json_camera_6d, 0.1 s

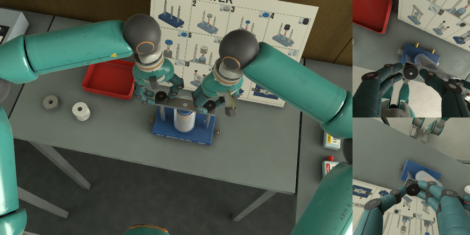R 87 -33 824, -11 38 92, -97 17 -19, 19, tips 0 -17 143, 12 21 147, -12 18 147. L -38 -55 834, 11 43 90, 99 -14 -6, 34, tips 0 26 146, 12 -25 147, -12 -25 146. Base. Camera 905, 0 -41 -91
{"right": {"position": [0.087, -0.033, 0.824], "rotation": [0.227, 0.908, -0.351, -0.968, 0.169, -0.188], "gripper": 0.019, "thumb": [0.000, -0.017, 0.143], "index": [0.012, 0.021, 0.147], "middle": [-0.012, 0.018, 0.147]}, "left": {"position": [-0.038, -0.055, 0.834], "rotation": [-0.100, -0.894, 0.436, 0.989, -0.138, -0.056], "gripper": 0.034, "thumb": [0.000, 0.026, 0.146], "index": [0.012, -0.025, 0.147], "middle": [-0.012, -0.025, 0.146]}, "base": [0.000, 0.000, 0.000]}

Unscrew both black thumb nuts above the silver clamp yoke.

{"right": {"position": [0.084, -0.032, 0.822], "rotation": [0.660, 0.720, -0.215, -0.742, 0.580, -0.336], "gripper": 0.004, "thumb": [0.000, 0.006, 0.132], "index": [0.012, -0.002, 0.137], "middle": [-0.012, -0.003, 0.137]}, "left": {"position": [-0.038, -0.054, 0.834], "rotation": [0.380, -0.852, 0.360, 0.919, 0.302, -0.254], "gripper": 0.033, "thumb": [0.000, 0.026, 0.146], "index": [0.012, -0.025, 0.147], "middle": [-0.012, -0.025, 0.146]}, "base": [0.000, 0.000, 0.000]}
